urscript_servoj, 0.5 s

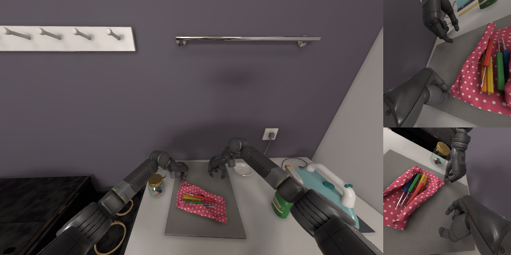R joints 68 21 -56 60 77 -76 -40, 589 -110 290, -5 -13 -99, 35 93 -14, 22, tips 15 21 124, 15 73 126, 6 43 74, -10 41 66, -21 39 60. L joints 55 18 -47 65 62 -64 -26, 598 76 239, 0 0 -100, -59 81 0, 0, tips 11 -43 124, 17 -50 125, 6 -45 63, -10 -43 56, -22 -42 51. Torso joints 326. Base. Camera 95 3 820, 89 4 -45, 4 -100 0
servoj([1.1782, 0.3627, -0.9855, 1.0524, 1.3362, -1.3262, -0.6903]) # right
rq_move(197) # right
set_thumb([0.015, 0.021, 0.124]) # right
set_index([0.015, 0.073, 0.126]) # right
set_middle([0.006, 0.043, 0.074]) # right
set_ring([-0.010, 0.041, 0.066]) # right
set_little([-0.021, 0.039, 0.060]) # right
servoj([0.9657, 0.3160, -0.8261, 1.1390, 1.0830, -1.1218, -0.4499]) # left
rq_move(255) # left
set_thumb([0.011, -0.043, 0.124]) # left
set_index([0.017, -0.050, 0.125]) # left
set_middle([0.006, -0.045, 0.063]) # left
set_ring([-0.010, -0.043, 0.056]) # left
set_little([-0.022, -0.042, 0.051]) # left
set_torso([0.326])
set_base([0.000, 0.000, 0.0000])

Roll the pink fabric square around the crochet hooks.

servoj([1.0964, 0.5015, -0.9881, 1.4264, 1.1270, -1.2927, -0.0784]) # right
rq_move(196) # right
set_thumb([0.015, 0.021, 0.125]) # right
set_middle([0.006, 0.043, 0.075]) # right
set_little([-0.022, 0.039, 0.059]) # right
servoj([0.9659, 0.3155, -0.8270, 1.1364, 1.0818, -1.1223, -0.4506]) # left
set_thumb([0.016, -0.059, 0.119]) # left
set_index([0.020, -0.035, 0.119]) # left
set_little([-0.021, -0.041, 0.051]) # left
